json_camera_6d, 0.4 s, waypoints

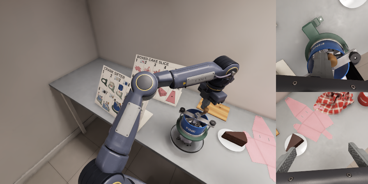R 563 168 402, 47 53 71, 34 63 -70, 110. L 327 72 625, 0 75 67, 32 63 -71, 0. Base. Head 35 42. Camera 722, 0 -74 -67
{"right": {"position": [0.563, 0.168, 0.402], "rotation": [0.814, -0.570, -0.113, 0.342, 0.627, -0.700], "gripper": 0.110}, "left": {"position": [0.327, 0.072, 0.625], "rotation": [0.948, -0.213, 0.237, 0.318, 0.631, -0.707], "gripper": 0.000}, "base": [0.000, 0.000, 0.000], "head": [0.612, 0.731]}

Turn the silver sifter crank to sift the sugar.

{"right": {"position": [0.564, 0.169, 0.402], "rotation": [0.814, -0.570, -0.113, 0.342, 0.627, -0.700], "gripper": 0.110}, "left": {"position": [0.323, 0.124, 0.567], "rotation": [0.947, -0.224, 0.228, 0.319, 0.634, -0.704], "gripper": 0.000}, "base": [0.000, 0.000, 0.000], "head": [0.612, 0.732]}
